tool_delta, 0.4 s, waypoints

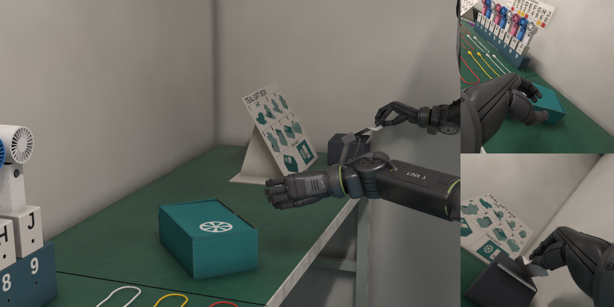R 435 443 2143, -78 56 27, -53 -83 19, 0, tips 9 37 104, 17 39 104, 3 45 106, -10 41 101, -23 40 91. L 91 415 1414, -52 31 79, 83 0 55, 26, tips 13 -20 104, 18 -59 105, 4 -58 105, -11 -59 102, -23 -61 91. Base. Camera 1369, 0 24 97, 100 1 0

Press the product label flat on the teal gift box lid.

R501526476500500500500t506505498i500498499m500497498r500499499l500500500 L500500499500500500501t500500500i500499500m500500500r500500500l500499500 B500500500
